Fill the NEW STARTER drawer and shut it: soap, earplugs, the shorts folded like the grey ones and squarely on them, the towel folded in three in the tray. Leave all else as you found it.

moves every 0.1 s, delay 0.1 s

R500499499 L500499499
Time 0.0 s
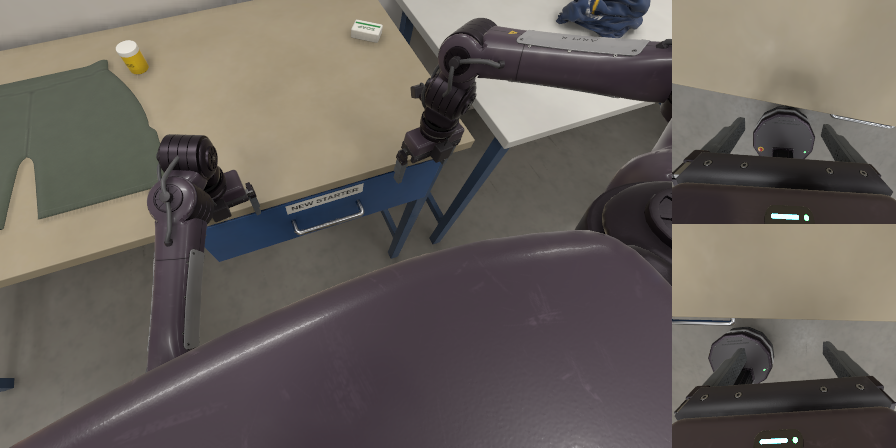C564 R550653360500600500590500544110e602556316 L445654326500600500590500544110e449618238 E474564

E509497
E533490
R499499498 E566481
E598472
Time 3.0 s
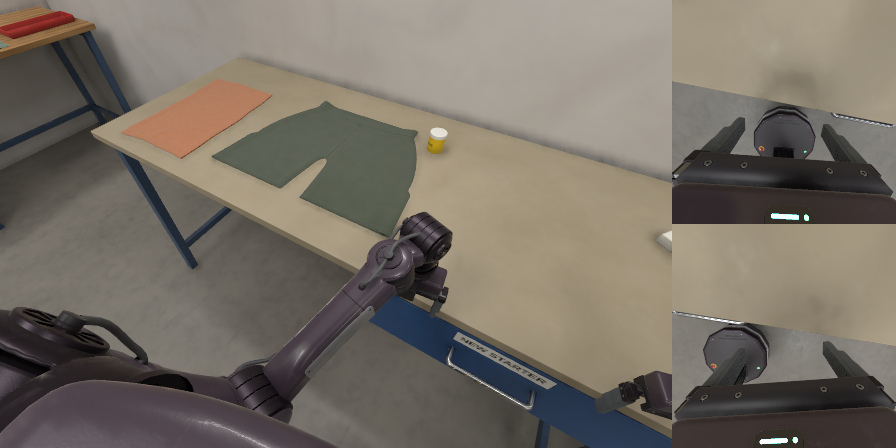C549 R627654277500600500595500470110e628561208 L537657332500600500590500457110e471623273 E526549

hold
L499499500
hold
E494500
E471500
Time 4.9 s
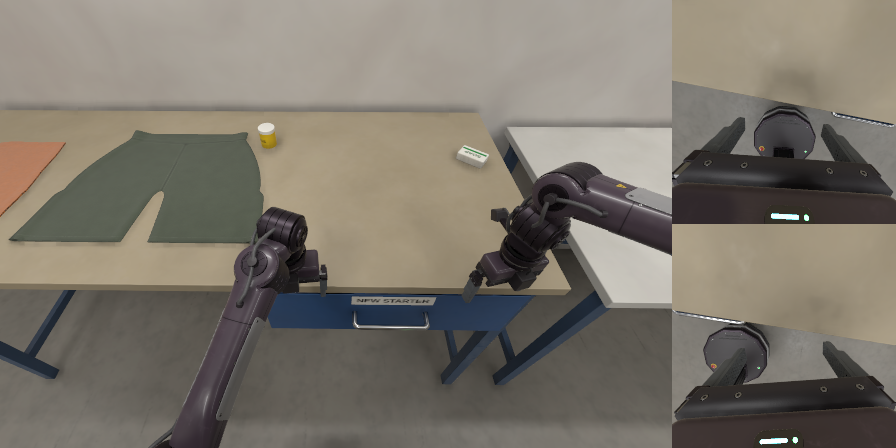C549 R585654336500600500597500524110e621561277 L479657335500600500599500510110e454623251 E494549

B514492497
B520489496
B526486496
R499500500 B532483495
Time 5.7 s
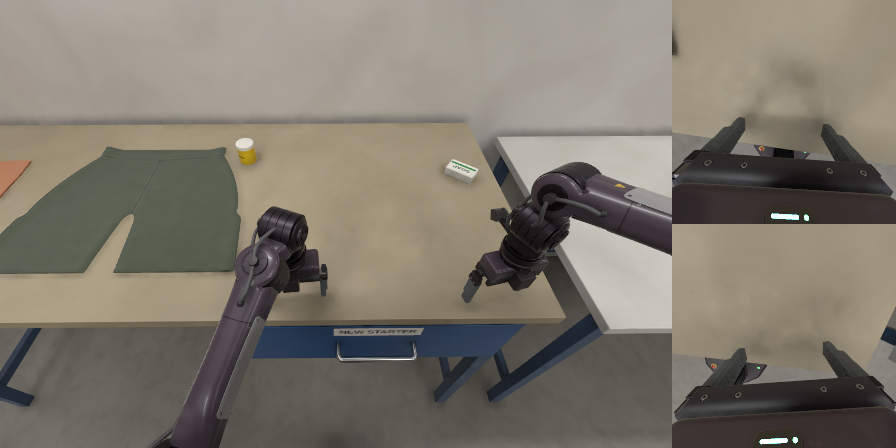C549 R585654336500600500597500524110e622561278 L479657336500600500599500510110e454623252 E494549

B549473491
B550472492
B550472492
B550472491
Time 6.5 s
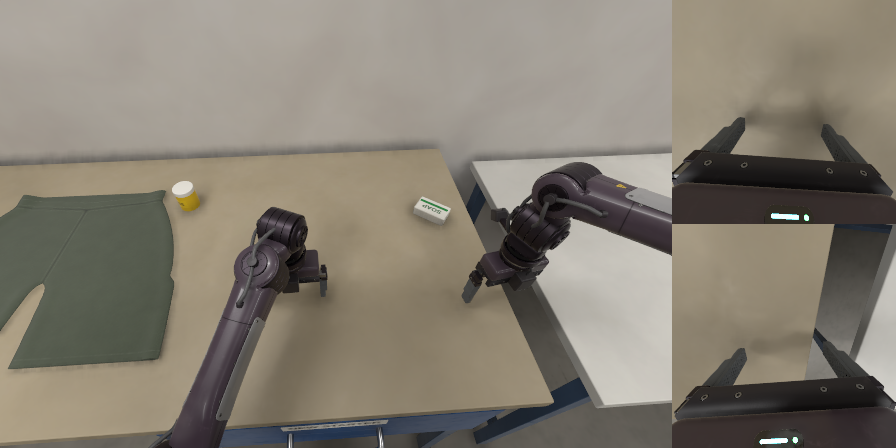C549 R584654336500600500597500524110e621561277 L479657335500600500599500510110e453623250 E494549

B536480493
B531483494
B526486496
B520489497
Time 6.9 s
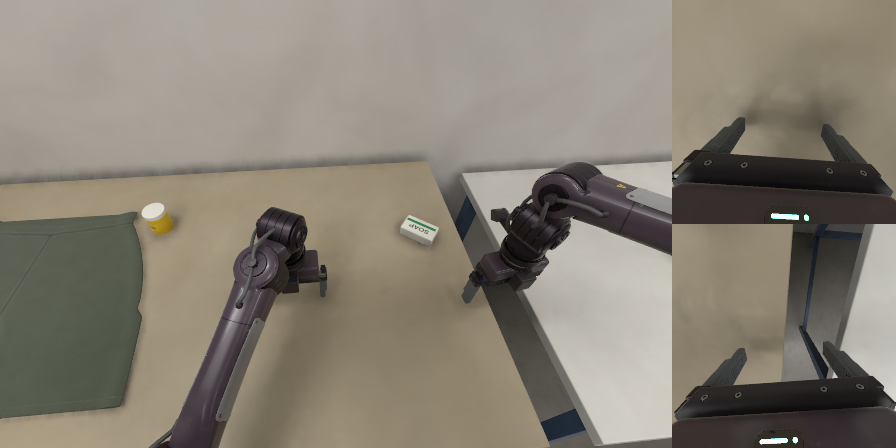C549 R584654335500600500597500524110e621560276 L479657335500600500599500510110e453623250 E494549

B513493498
B507497499
hold
hold
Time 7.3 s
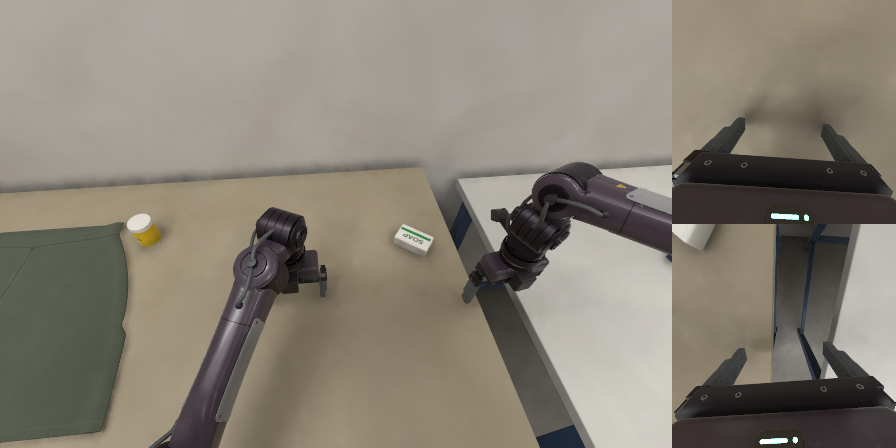C549 R584654335500600499597500524110e621560276 L479657335500600500599500510110e453623249 E494549

hold
hold
hold
R495497505500497500500
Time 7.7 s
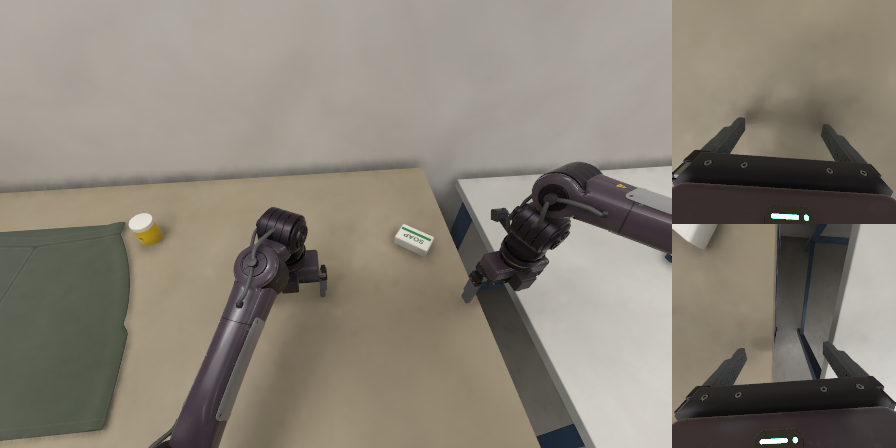C549 R585654336500600500597500524110e621561278 L479657336500600500599500510110e454623251 E494549

R489493510500494500496
R484490516500491500500 L498499498
R480488522500489500493
R476487526500486500500e478492530
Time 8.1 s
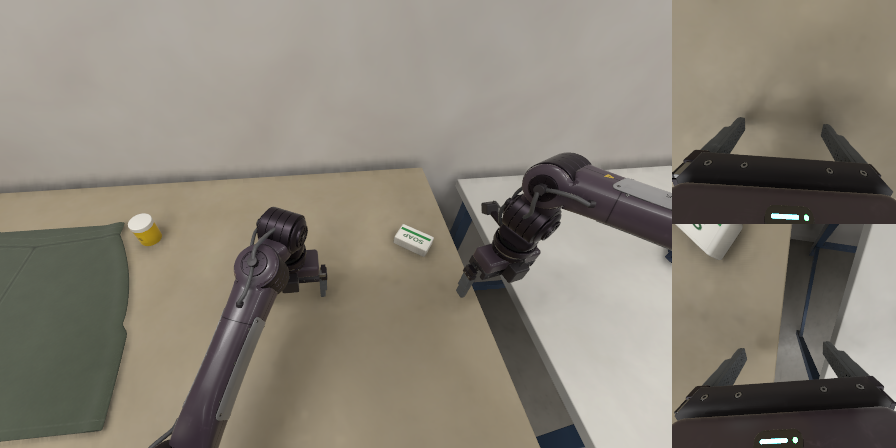C549 R581652340500600499595500532110e618561282 L479657335500600500599500510110e453623251 E494549

R474486528501485500496e475484532
R474487529501484500500e472482532
R474490529500484500497e467482532
R475494529500484500500e464484529
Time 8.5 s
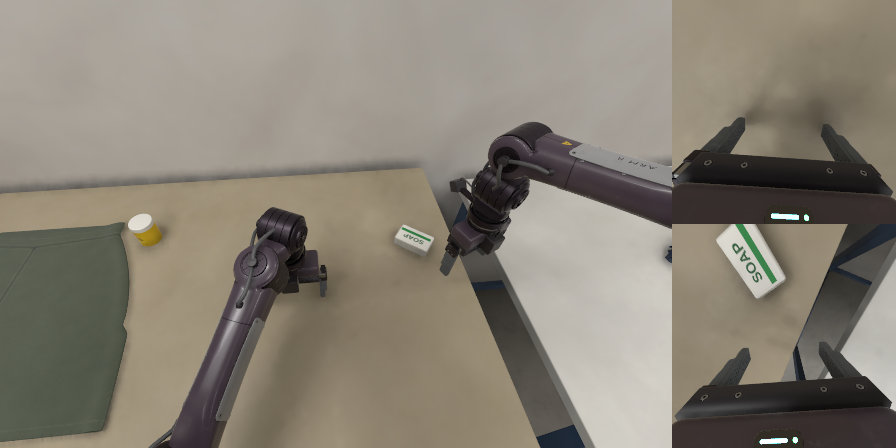C549 R570647353500600500585501553099e608555294 L479657335500600500599500510110e454623250 E494549

R476498528501484500496e464489526
R476502527501484499500 Le501499503
R476504527501485500500
R479505524501487500500
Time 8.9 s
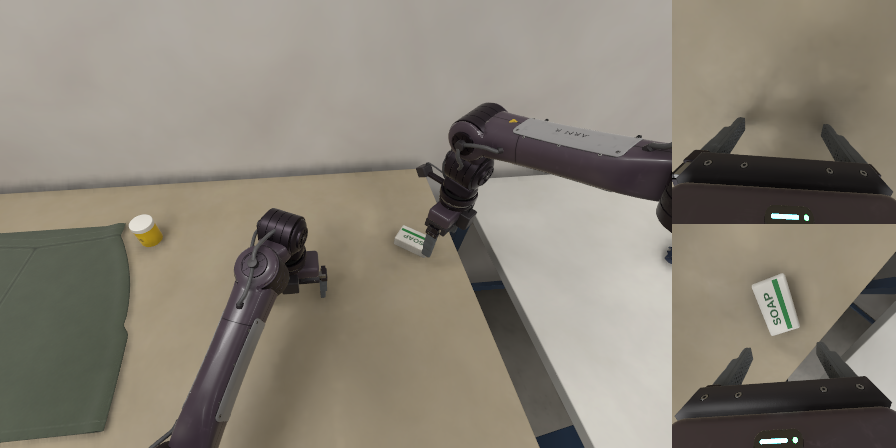C549 R559647366500600500569500572092e593551305 L479657335500600500599500510110e454623250 E494549

R482502520501489500496
R486502513500491500500
R490501509500494500500
R495500504
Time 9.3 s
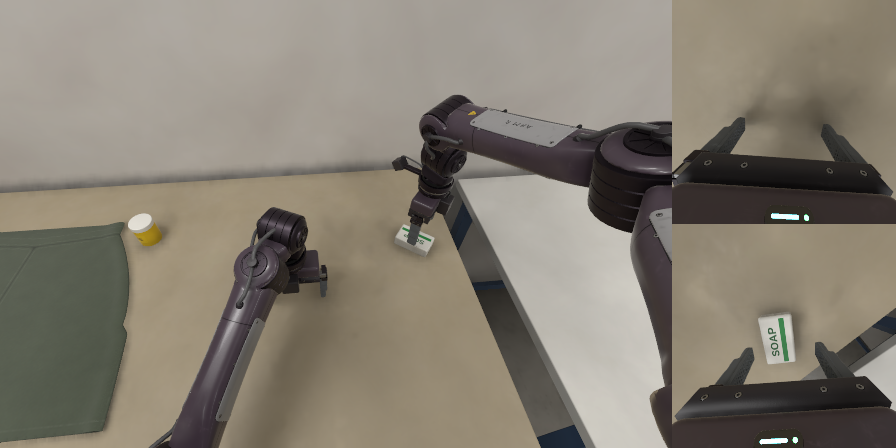C549 R552648375500600499556501583088e579553311 L479657335500600500599500510110e454623250 E494549

R499499500501499499500
hold
R500499498500500500500
hold
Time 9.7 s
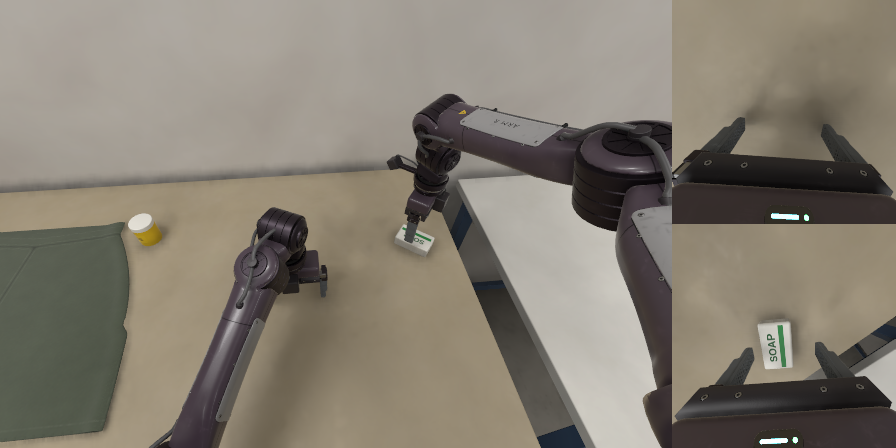C549 R550648377500600500553500585088e577553312 L479657335500600500599500510110e454623250 E494549

hold
hold
hold
R500498497
hold
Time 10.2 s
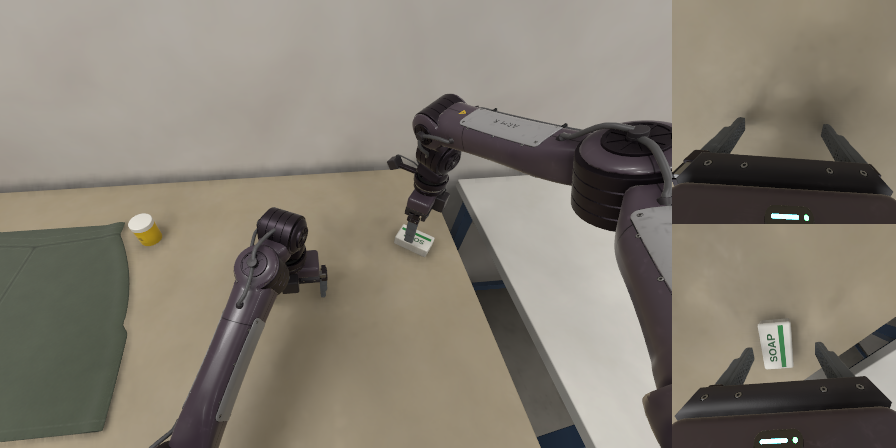C549 R550648377500600500553500585088e577553312 L479657335500600500599500510110e454623250 E494549

R500499497
hold
R499499498
hold
R499503497
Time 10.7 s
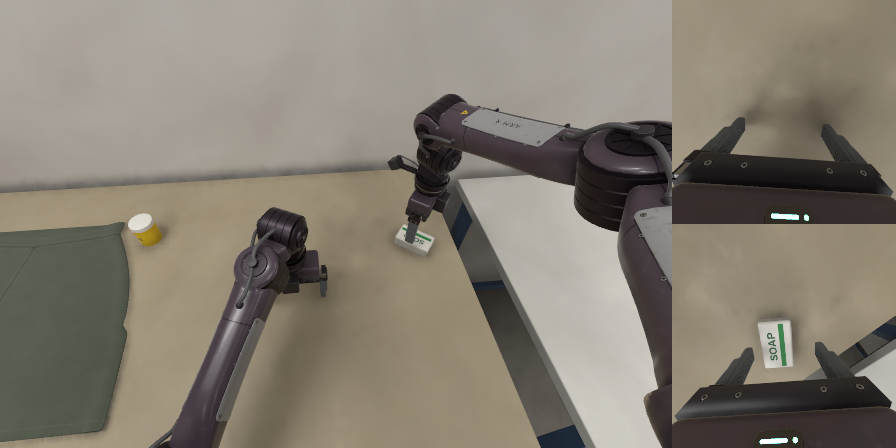C549 R551648377500600500553500585088e577553312 L479657335500600500599500510110e454623250 E494549

R499511496
R498517495
R498518496
R498518496
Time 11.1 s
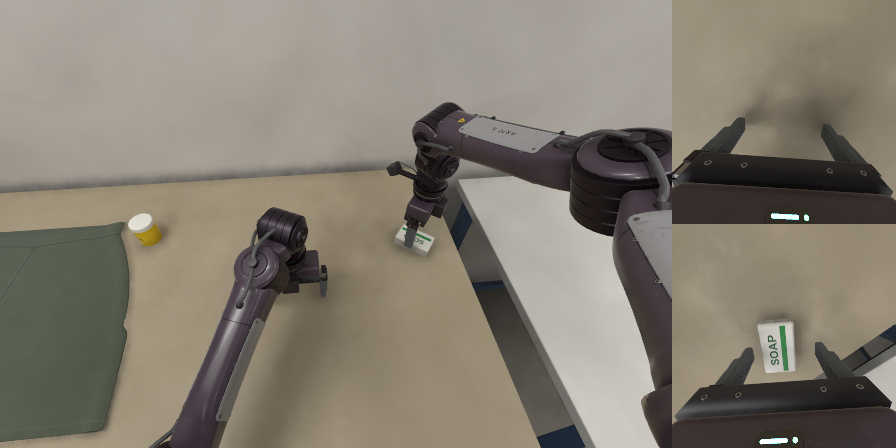C549 R550653376500600500553500585088e577556312 L479657335500600500599500510110e454623250 E494549

R498518495
R498513495
R499505497
R499501498
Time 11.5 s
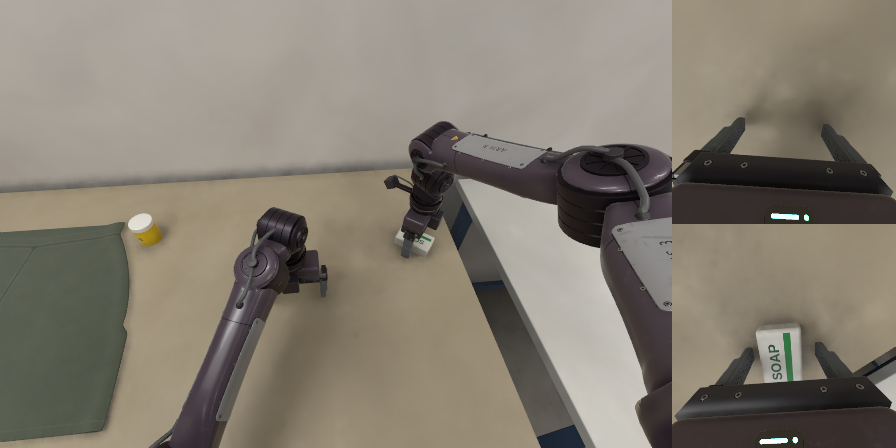C549 R550661375500600500553500585088e576560312 L479657335500600500599500510110e454623250 E494549

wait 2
R499501498500500500460
R499501498500500500460
R499501498500500500460
hold
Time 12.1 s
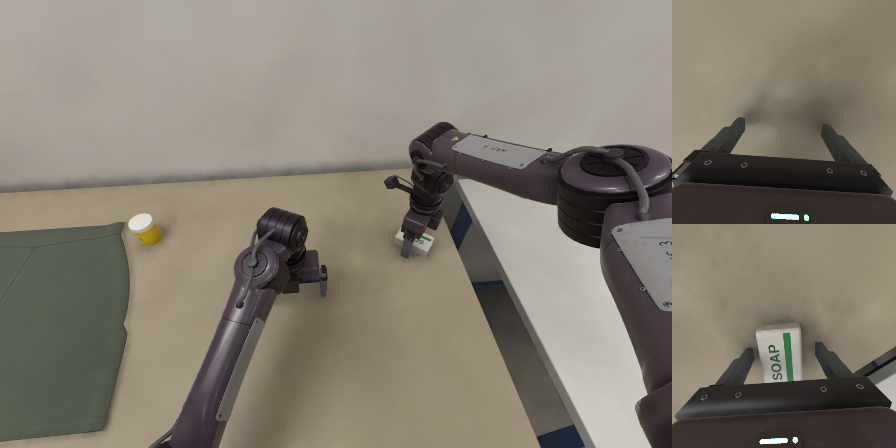C549 R550661375500600500553500585088e576560312 L479657335500600500599500510110e454623251 E494549

R499501498500500500460
R500501498500500500471
hold
hold
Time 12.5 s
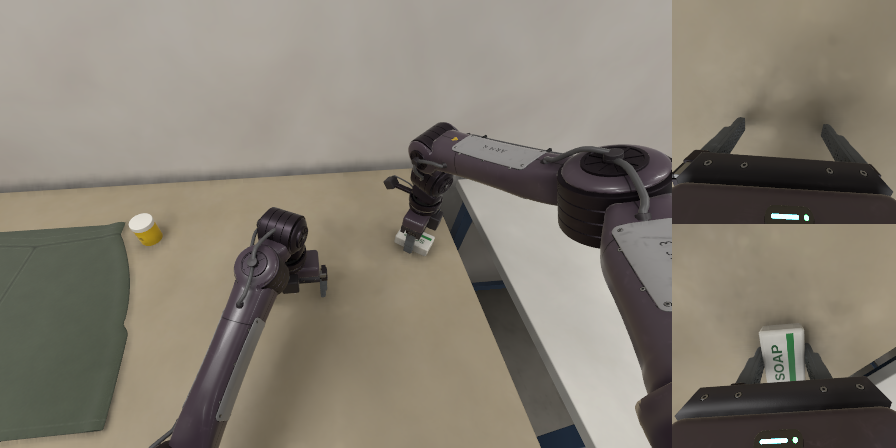C549 R550661375500600500553500585052e576560312 L479657335500600500599500510110e454623251 E494549

hold
hold
R500497498
R500492498e499493500
R500484498
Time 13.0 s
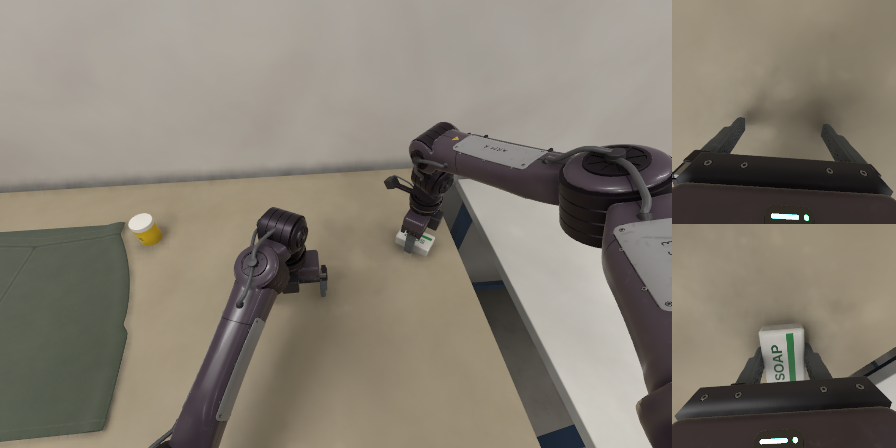C549 R550660374500600500553500585052e576560312 L479657335500600500599500510110e454623250 E494549

R500478496
R500474494
R501474492500502500500
R503478483500507500500
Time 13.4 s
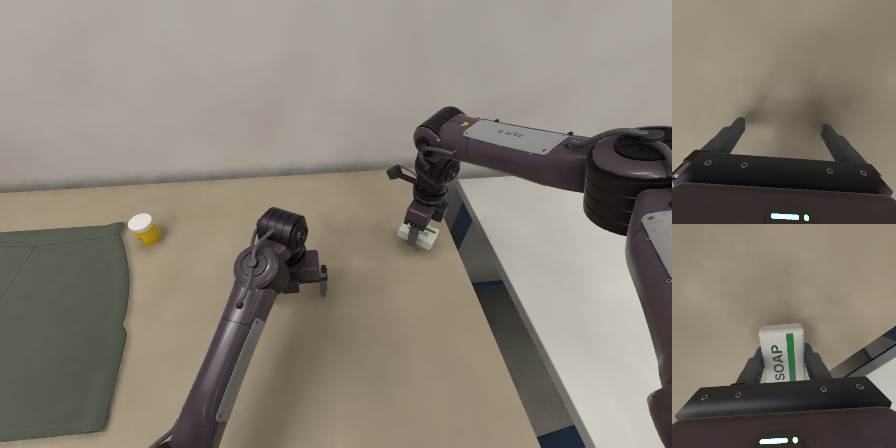C549 R550651373500600500554500584052e580554311 L479657335500600500599500510110e454623250 E494549

R506485473499511500500
R507490469500513500500
R507493467500514500500
R507494467500514500500e523495487 Le500499503
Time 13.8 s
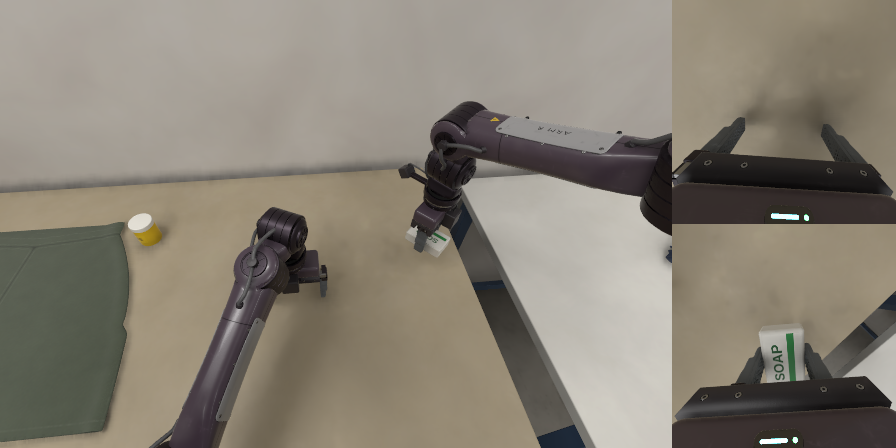C549 R553645362500600501567500574052e592551306 L479657335500600500599500510110e454623250 E494549

R507495467499514500500e520489487
R506495467499514500500e520493486
R506494468500514500500e519498485 L499500499
R506495471500513500500
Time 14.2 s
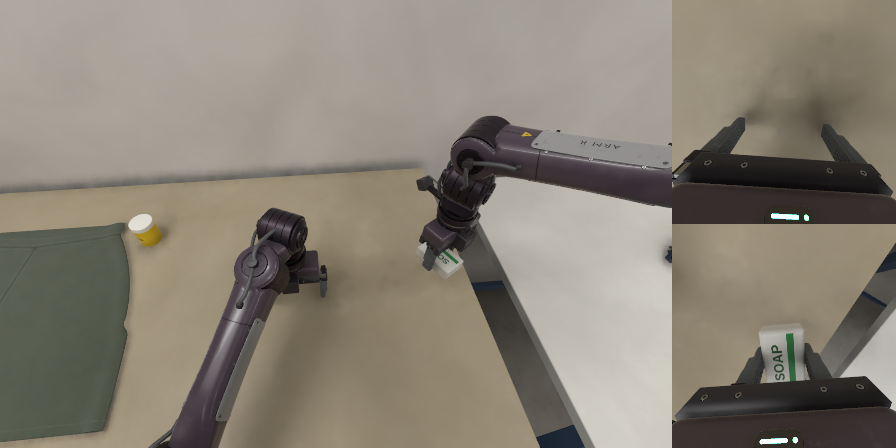C549 R556644348500600500582500557052e603548299 L479657335500600500599500510110e454623250 E494549

R505496476499511500500
R504497481499508500500
R502497487500505500500
R500498493
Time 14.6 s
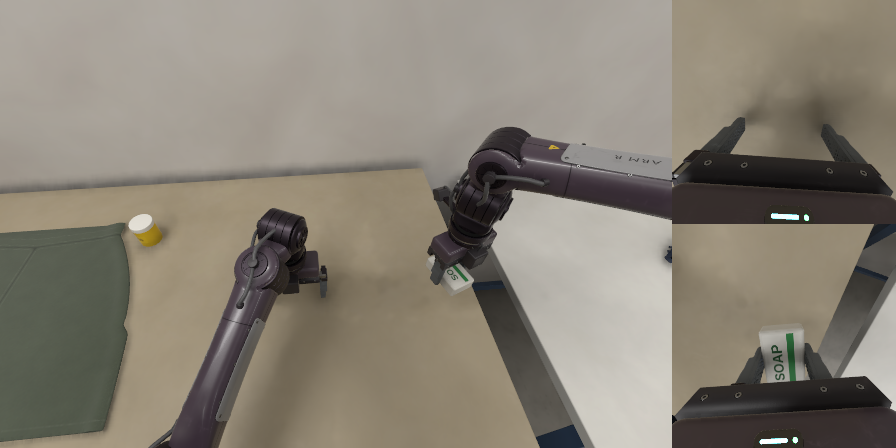C549 R559643339500600500590500544052e610549293 L479658335500600500599500510110e453623251 E494549

hold
R499499498
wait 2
B495499500
B487498500
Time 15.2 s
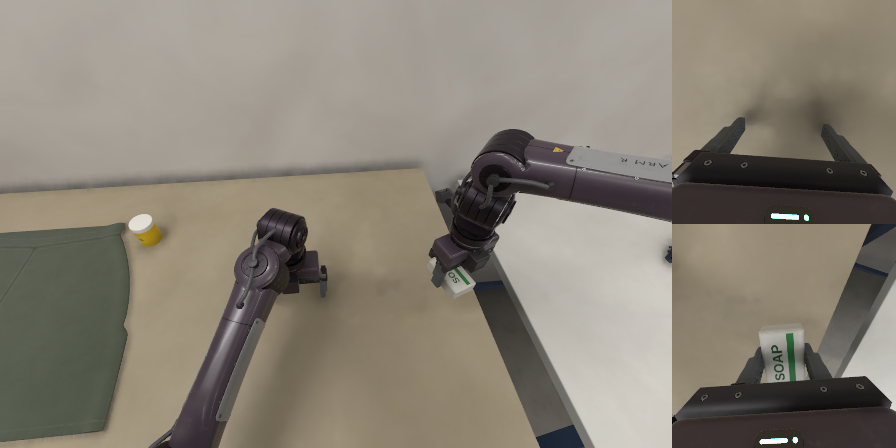C549 R559643338500600500590500544052e611549292 L479658335500600500599500510110e454623250 E494549

B478497500
B469496500
B461494500
B454493500
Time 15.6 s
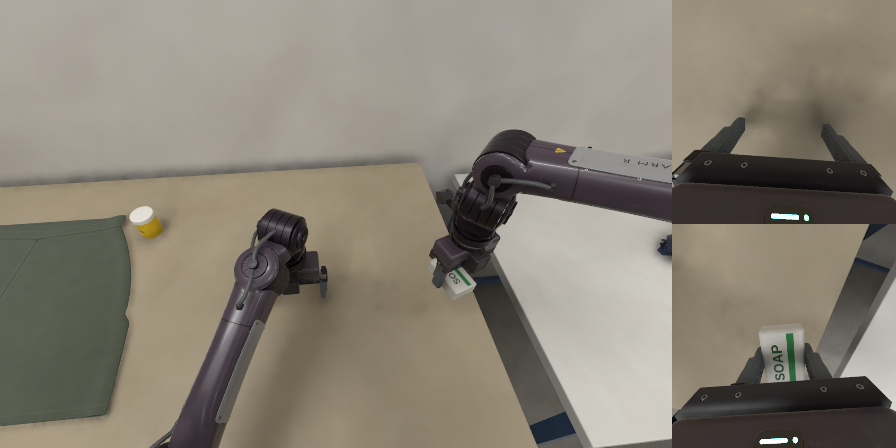C549 R559643337500600500590500544052e612549290 L479658334500600500599500510110e454623248 E494549

B448492499
B443492499
B439491500
B436490500
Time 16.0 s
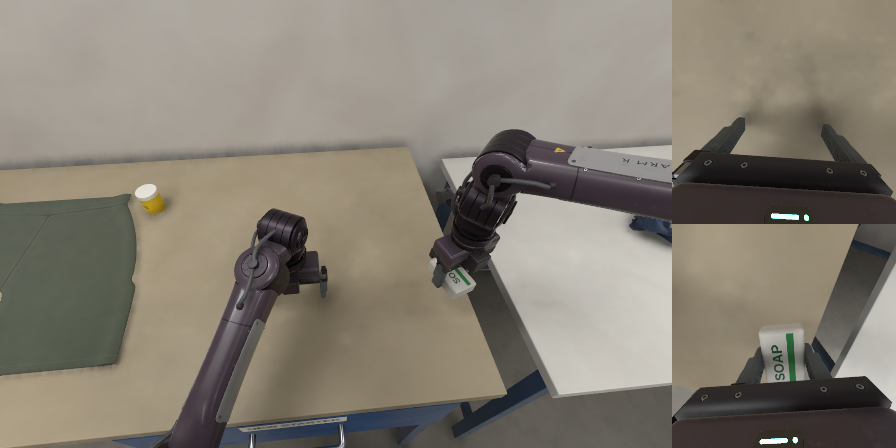C549 R559643337500600500590500544052e611549291 L479658335500600500599500510110e453623250 E494549

B433490500
B432490499
B433490499
B435491500
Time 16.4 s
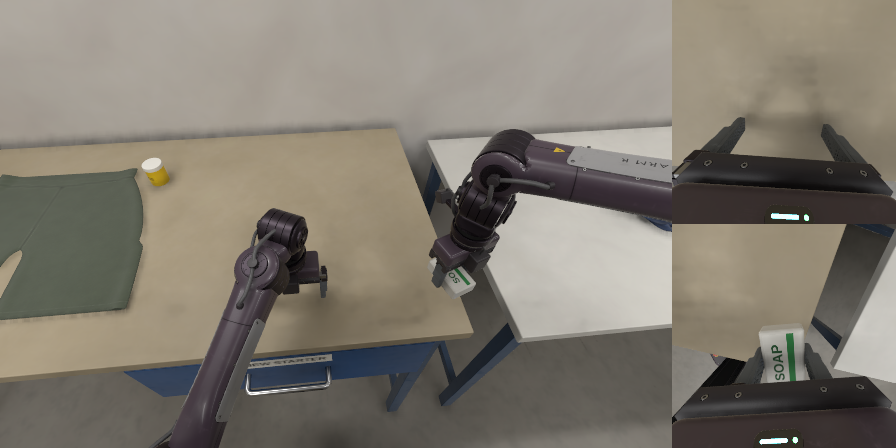C549 R559642338500600500590500544052e611549292 L479657335500600500599500510110e453623250 E494549

B438491500
B443491500
B448492500
B453494499
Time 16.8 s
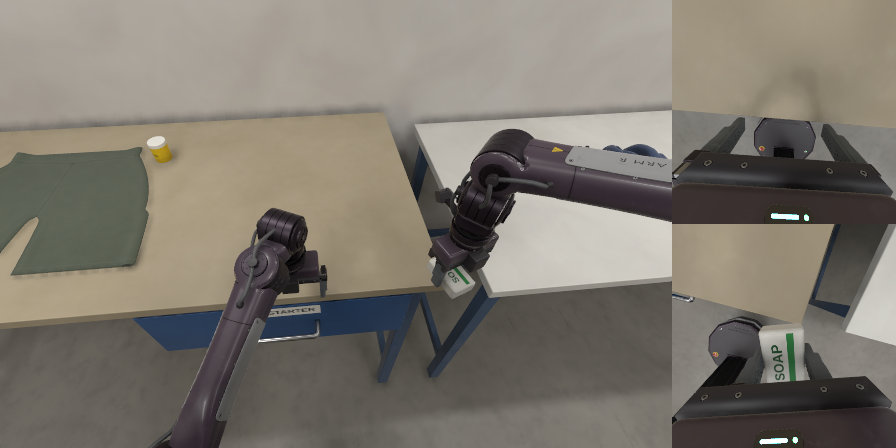C549 R559642338500600500590500544052e611549293 L479657336500600500599500510110e453623251 E494549

R499499500 B460494499
B469495500
B477496500
B486498500
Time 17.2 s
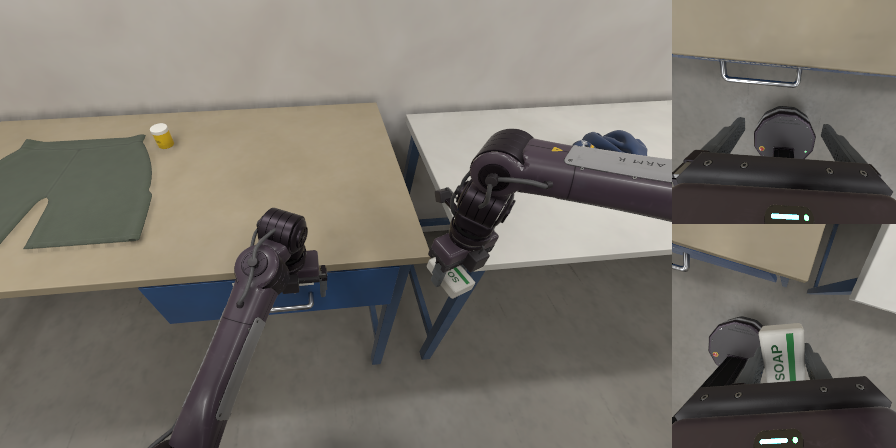C549 R559642339500600500590500544052e610549294 L479657336500600500599500510110e453623252 E494549

hold
hold
hold
hold
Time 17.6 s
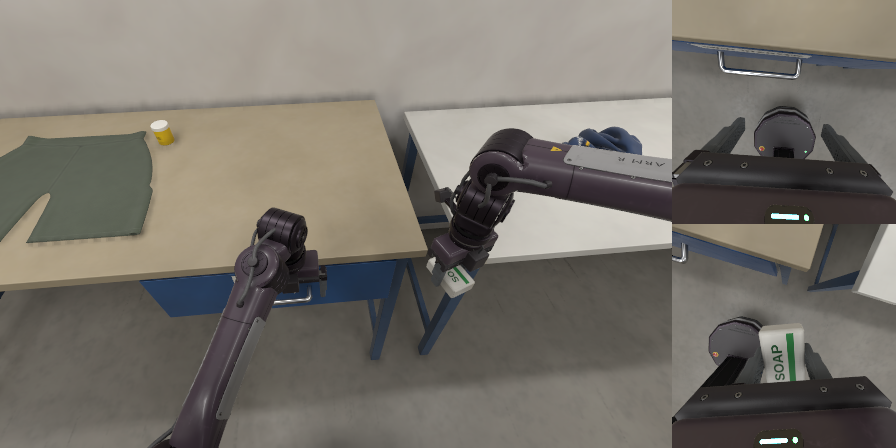C549 R559643339500600500590500544052e610549293 L479658336500600500599500510110e453623251 E494549

hold
hold
hold
hold
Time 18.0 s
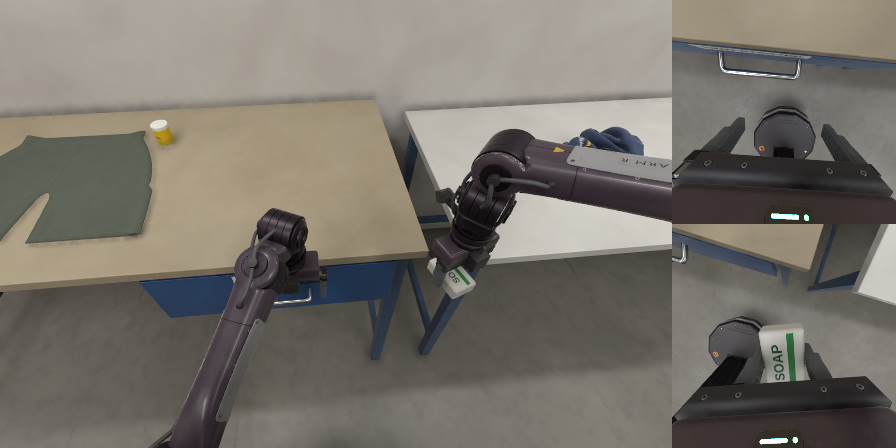C549 R559642338500600500590500544052e611549292 L479657335500600500599500510110e453623251 E494549

hold
hold
E501502
E507516
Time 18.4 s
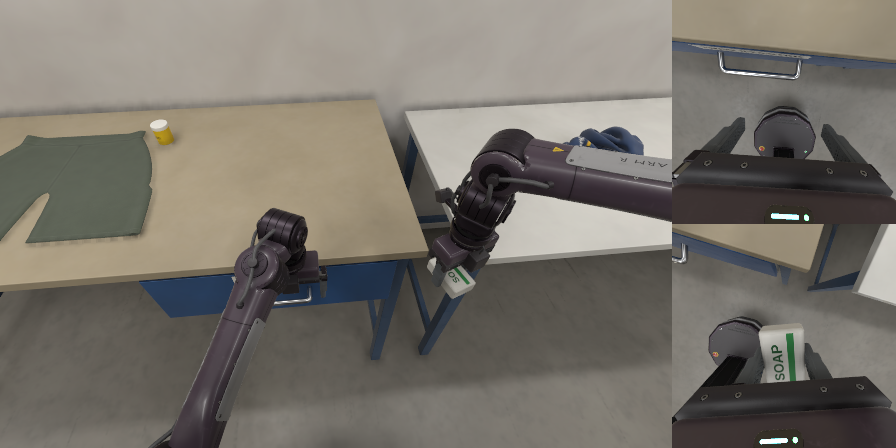C549 R559643338500600500590500544052e611549292 L479658335500600500599500510110e454623250 E494549

E517536
E524548
E520541
hold
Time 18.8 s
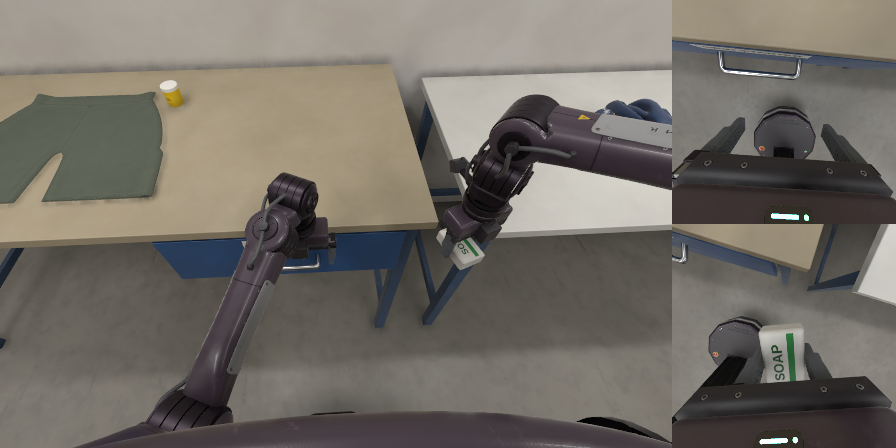C556 R565640336500600500592500538052e614547287 L485655338500600500600500505110e455621255 E498555

hold
hold
hold
hold
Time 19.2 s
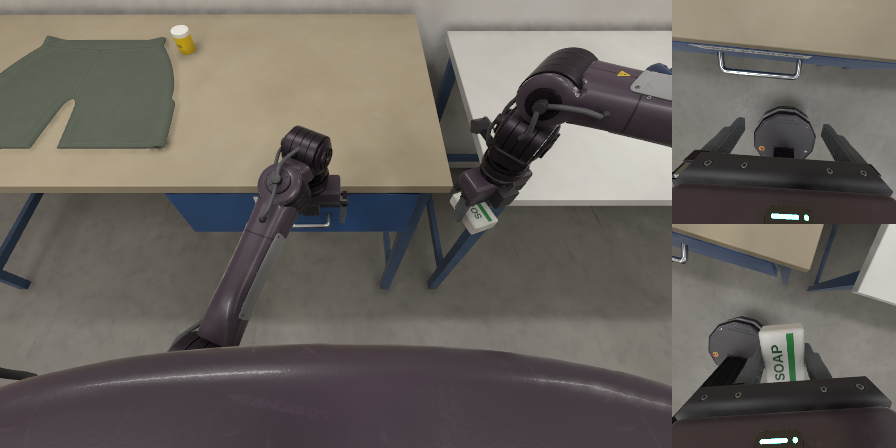C561 R569639335500600500594500535052e616545284 L489654340500600500600500500110e456619258 E500560

hold
L498501499501502501500
L496503499503504503495
L495505500505507504500
L494507500506509505491
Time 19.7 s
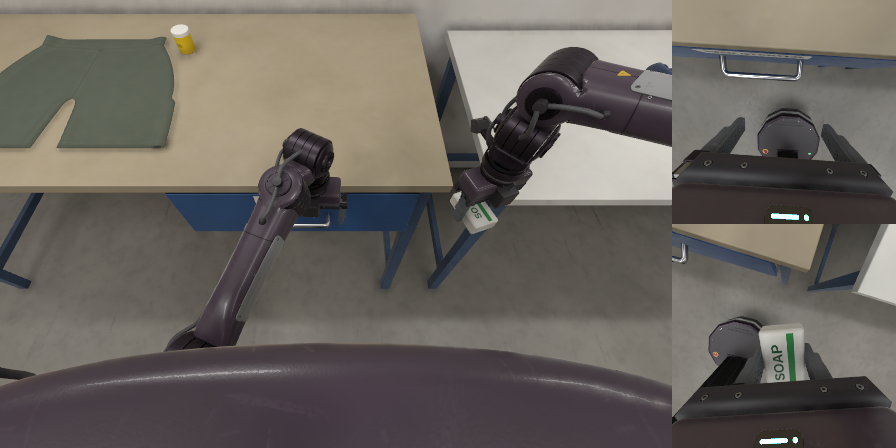C561 R569639335500600500594500535052e616545284 L489655340497600503600503496110e454619258 E500560

L493508500506510506500
L492509501507511507487
L492509502508512508500
L493509501508512508495
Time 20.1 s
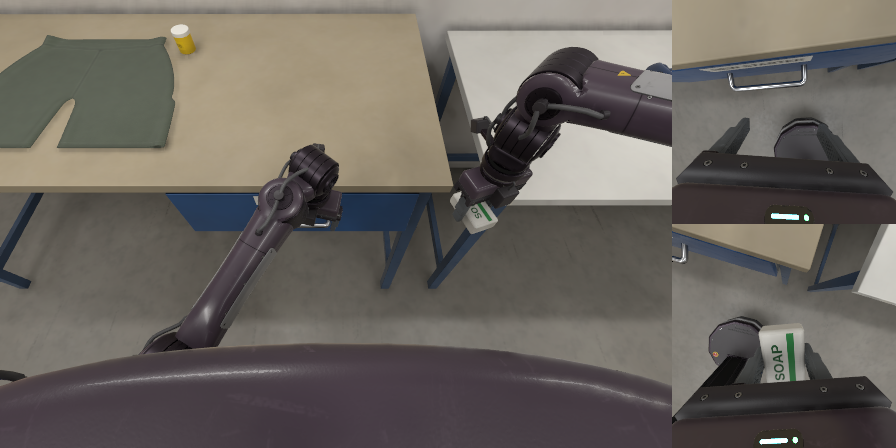C561 R569639335500600500594500535052e616545284 L486659341488598514597515481097e446620257 E500560

L493509501508512507500
L493508501507511507496
L493508501507511507500
L493508501507512507496
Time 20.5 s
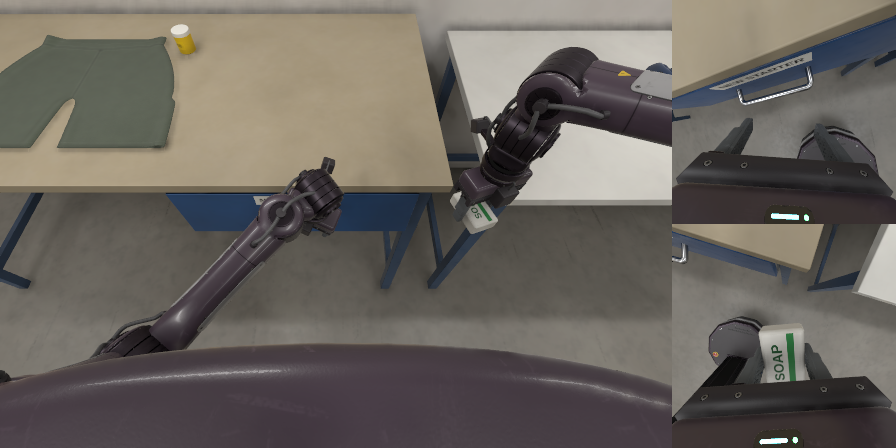C561 R569639335500600500594500535052e616545284 L483663342480594528590529467088e435619259 E500560

L494508501508512507500
L494509501508512507496
L493509501507512507500
L494508501507512507496
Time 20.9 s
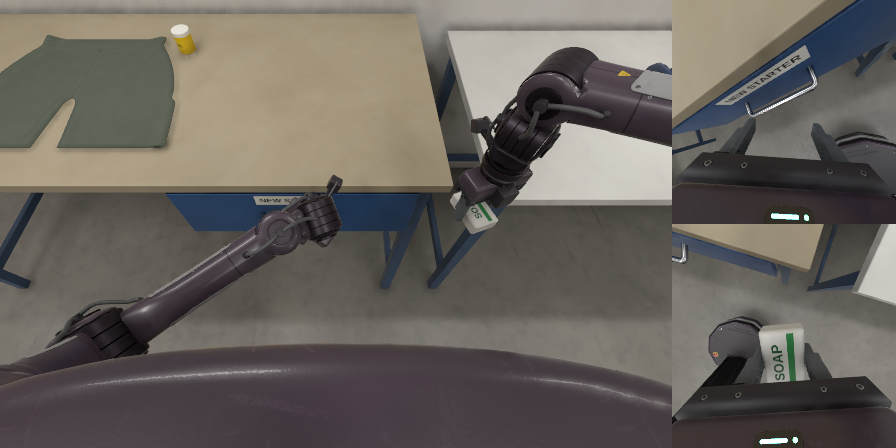C561 R569639335500600500594500535052e616545284 L481667343476587543578544455080e422614265 E500560

L495507501507511507500
L495508501507511507495
L495508501508512507500
L494508501508512507496
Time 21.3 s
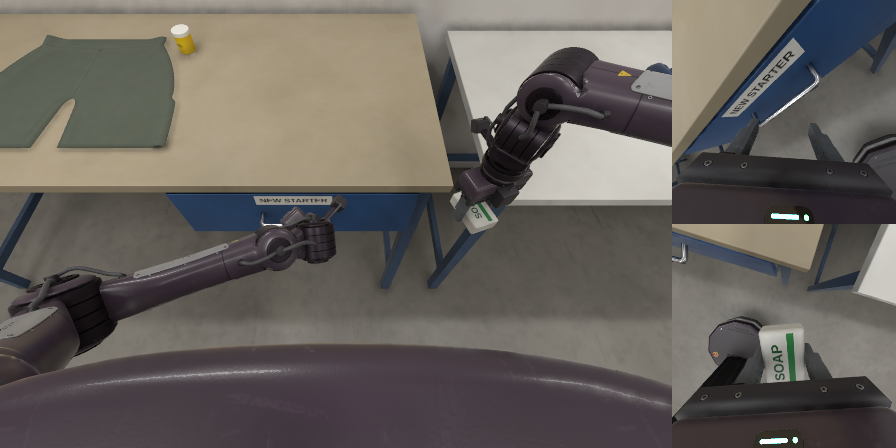C561 R569639335500600500594500535052e617545284 L479671344475579557564557448071e414605274 E500560

L494508501507512507500
L495509500507512507496
L495508499507512507500
L495508499507512508496
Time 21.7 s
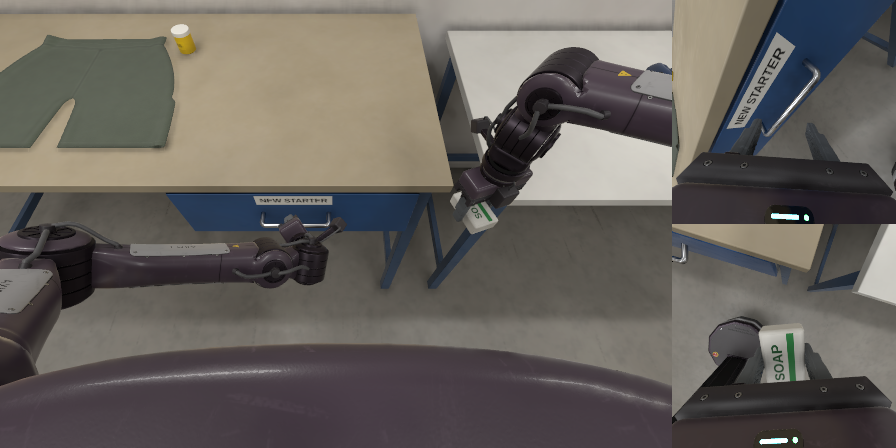C561 R569639335500600500594500535052e617545284 L477675344479569570547570445063e412594286 E500560

L496509500507511508500
L496508500507511507495
L495508499507512507500
L495508500507512507496
